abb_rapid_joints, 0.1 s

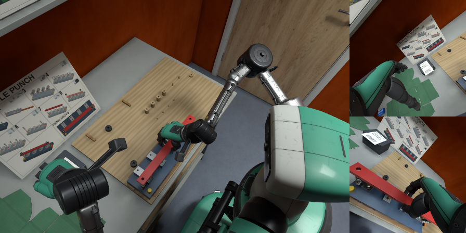R joints 122 27 -99 124 70 -85 99, 426 13 980, 1 0 -100, 100 0 1, 24, tips 14 27 124, 23 66 125, 5 66 125, -10 43 56, -22 42 51. L joints 103 60 -41 96 75 -110 26, 491 339 1221, 0 0 -100, -100 0 0, 96, tips 15 12 123, 21 -106 124, 4 -106 125, -13 -107 122, -28 -104 102. Torso joints 207. Base. Camera 228 393 1813, 25 -50 -83, -83 -55 8
T_ROB_R: MoveAbsJ [122.1,26.9,-99.2,123.8,69.9,-84.8,99.1], vmax, fine, tool0;
T_ROB_R: g_MoveTo 24.0;
T_ROB_R: Set_thumb [14.0,26.6,123.9];
T_ROB_R: Set_index [22.8,65.5,125.4];
T_ROB_R: Set_middle [5.3,65.6,125.3];
T_ROB_R: Set_ring [-10.1,43.0,55.9];
T_ROB_R: Set_little [-22.0,42.0,50.8];
T_ROB_L: MoveAbsJ [103.4,60.2,-40.8,96.0,75.4,-110.3,26.2], vmax, fine, tool0;
T_ROB_L: g_MoveTo 96.0;
T_ROB_L: Set_thumb [15.1,12.0,123.1];
T_ROB_L: Set_index [21.1,-105.7,124.2];
T_ROB_L: Set_middle [4.0,-106.2,125.3];
T_ROB_L: Set_ring [-12.5,-106.9,121.5];
T_ROB_L: Set_little [-28.1,-104.4,102.2];
Set_torso [207.3];
Set_base [0.0,0.0,0.0];

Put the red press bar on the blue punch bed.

T_ROB_R: MoveAbsJ [121.6,26.7,-99.7,124.0,69.1,-84.6,99.6], vmax, fine, tool0;
T_ROB_R: g_MoveTo 9.0;
T_ROB_R: Set_thumb [17.6,57.4,112.0];
T_ROB_R: Set_index [21.2,49.5,120.1];
T_ROB_R: Set_middle [5.4,51.0,119.2];
T_ROB_R: Set_ring [-10.4,42.4,56.2];
T_ROB_R: Set_little [-21.4,41.5,51.1];
T_ROB_L: MoveAbsJ [103.4,60.2,-40.7,96.0,75.4,-110.3,26.2], vmax, fine, tool0;
Set_base [0.1,0.1,0.0];
